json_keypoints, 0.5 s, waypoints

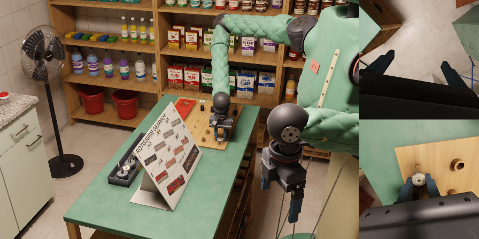R 406 -364 25, 0 -1 -100, 85 -53 0, 30. L 694 581 486, 0 0 -100, 0 100 0, 110. Base. Camera 1138 1199 1135, -27 -82 -50, -94 33 -3
{"right": {"points": [406.1, -362.8, 144.6, 384.9, -350.2, 24.6, 427.3, -376.8, 24.7]}, "left": {"points": [693.9, 581.1, 606.4, 693.6, 646.0, 486.3, 693.7, 516.0, 486.4]}, "base": [0.0, 0.0, 0.000]}

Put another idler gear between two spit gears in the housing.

{"right": {"points": [407.1, -364.3, 168.8, 398.7, -359.7, 48.7, 415.6, -370.4, 48.8]}, "left": {"points": [694.5, 580.9, 606.1, 694.1, 646.0, 486.1, 694.2, 516.0, 486.1]}}
